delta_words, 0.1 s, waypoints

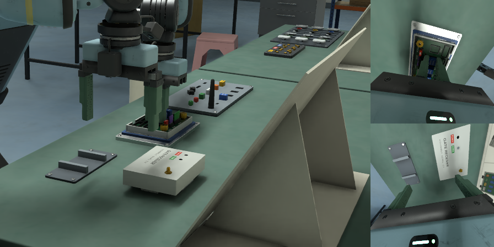R -92 298 959, 1 100 0, 92 -1 -38, 109. L -43 370 1218, 0 100 -1, -93 0 37, 18. Base. Camera 412, 1 30 95, 100 -5 0

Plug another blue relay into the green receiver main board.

R right 0 L down 3 cw 1 open 10 B500500500
